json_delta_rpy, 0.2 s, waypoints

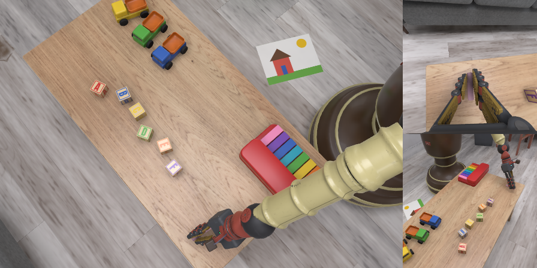R 221 829 51, 22 50 -84, 97 -14 18, 15. Camera 246 801 1129, 19 -17 -97, -66 -75 1

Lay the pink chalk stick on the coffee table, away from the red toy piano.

{"arm": {"position": {"x": -4.0, "y": 5.8, "z": -14.8}, "rotation": {"roll": 0.6, "pitch": 0.0, "yaw": 1.1}, "grip": 0.06}}
